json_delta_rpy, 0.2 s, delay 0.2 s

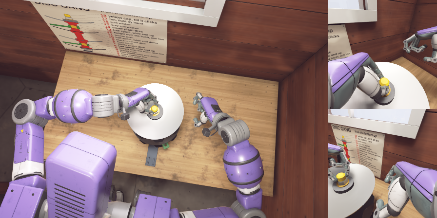R 482 -272 380, -6 46 -89, 98 18 3, 31, tips 16 15 107, 16 79 107, 6 44 75, -10 40 66. L 475 -121 365, -19 -54 -82, -94 33 -1, 8, tips 16 -31 124, 15 -63 125, 7 -45 62, -10 -43 56. Base. Camera 219 -202 1349, 25 4 -97, 17 -99 0

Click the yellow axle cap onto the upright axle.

{"left": {"position": {"x": 0.9, "y": -0.2, "z": 3.1}, "grip": 0.00}}
